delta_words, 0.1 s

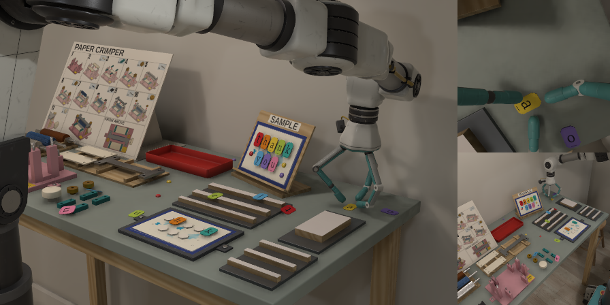R 265 522 1263, -5 100 0, 99 5 -15, 32, tips 0 -23 168, 19 11 168, -19 11 168. Base. Camera 510, 0 29 96, 100 0 0

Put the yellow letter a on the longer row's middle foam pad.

R down 9 tipaway 0 open 1t500500500i500500500m500500500 B500500500
